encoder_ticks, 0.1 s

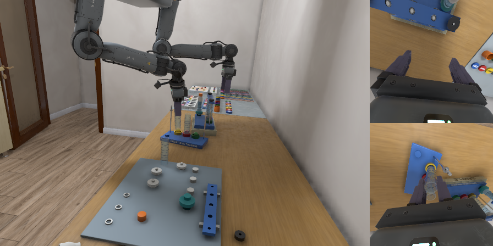R joints -16 8 -53 99 4 -74 15, 172 58 140, -1 19 -98, -54 82 16, 29. L joints -14 -6 25 112 3 -97 -4, 310 385 222, 0 0 -100, -42 91 0, 94. Torso joints 711. Base. Camera 611 -888 428, -37 88 -31, 91 41 6
1867,2137,1443,3169,2097,1203,2223,29,1889,1979,2334,3324,2085,945,2003,94,711,0,0,2048

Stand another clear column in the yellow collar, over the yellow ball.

1867,2128,1452,3141,2089,1227,2220,24,1889,1979,2334,3324,2085,945,2003,94,711,0,0,2048
